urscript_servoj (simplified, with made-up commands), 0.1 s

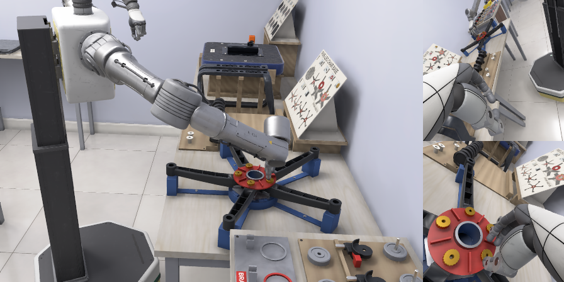R joints 32 86 -61 79 -42 44 98, 544 -500 896, 0 0 -100, 60 80 0, 29, tips 15 28 134, 26 72 135, 7 73 135, -11 46 63. L joints 80 119 -90 103 145 -77 -90, 364 579 1093, 0 0 -100, -17 99 0, 4, tips 17 -36 122, 19 -66 124, 7 -47 80, -11 -43 71. Torso joints 761. Base. Camera -117 -1516 1620, 36 81 -46, 92 -38 4
right: servoj([0.5518, 1.4966, -1.0613, 1.3841, -0.7280, 0.7765, 1.7187])
right: rq_move(185)
right: set_thumb([0.015, 0.028, 0.134])
right: set_index([0.026, 0.072, 0.135])
right: set_middle([0.007, 0.073, 0.135])
right: set_ring([-0.011, 0.046, 0.063])
left: servoj([1.3887, 2.0805, -1.5709, 1.8014, 2.5305, -1.3430, -1.5727])
left: rq_move(245)
left: set_thumb([0.017, -0.036, 0.122])
left: set_index([0.019, -0.066, 0.124])
left: set_middle([0.007, -0.047, 0.080])
left: set_ring([-0.011, -0.043, 0.071])
set_torso([0.761])
set_base([0.000, 0.000, 0.0000])

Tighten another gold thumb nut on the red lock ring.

right: servoj([0.6576, 1.3834, -1.0760, 1.1960, -0.7760, 1.1463, 1.3870])
right: rq_move(183)
right: set_index([0.026, 0.074, 0.135])
right: set_middle([0.007, 0.074, 0.135])
right: set_ring([-0.011, 0.045, 0.069])
left: servoj([1.3883, 2.0791, -1.5716, 1.7999, 2.5308, -1.3430, -1.5735])
left: rq_move(246)
left: set_index([0.018, -0.065, 0.124])
set_base([0.000, 0.000, 0.0002])
